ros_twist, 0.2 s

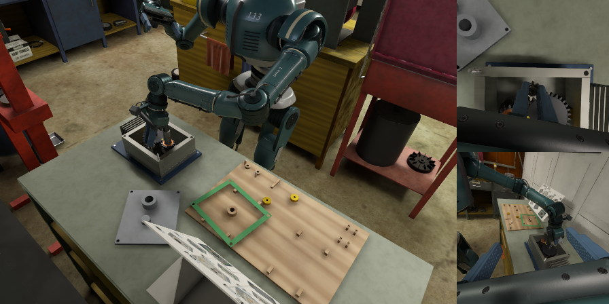R 307 -213 347, 26 93 -25, 90 -14 41, 110. L 547 24 103, 34 -2 -94, -3 -100 1, 14. Base. Camera 869 782 800, -49 -54 -69, -76 65 3

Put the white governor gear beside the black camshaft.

right_twist: {linear: {x: 0.000, y: 0.000, z: 0.000}, angular: {x: 0.00, y: 0.00, z: 0.00}}
right_gripper: {position: 0.110}
left_twist: {linear: {x: 0.004, y: -0.002, z: -0.024}, angular: {x: 0.00, y: 0.00, z: 0.00}}
left_gripper: {position: 0.013}
cmd_vel: {linear: {x: 0.000, y: 0.000}, angular: {z: 0.00}}
